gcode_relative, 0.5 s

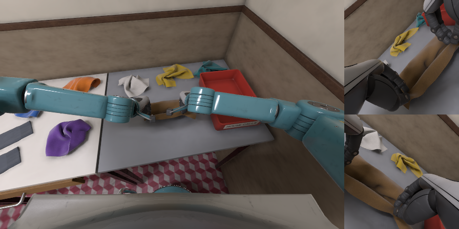R 472 -48 74, -1 6 -100, 100 5 -1, 0, tips 15 42 123, 21 54 124, 4 53 124. L 456 108 65, 0 -8 -100, -100 7 -1, 0, tips 15 -41 122, 21 -55 124, 4 -56 124. Base. Head 0 57. Camera 143 0 555, 54 0 -84, 0 -100 0

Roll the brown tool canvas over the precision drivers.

T1 G91 G1 X33.6 Y2.6 Z14.5 A0.0 B2.4 C0.0 S0.1
T2 G91 G1 X31.4 Y2.2 Z12.0 A-0.1 B2.4 C0.0 S0.0
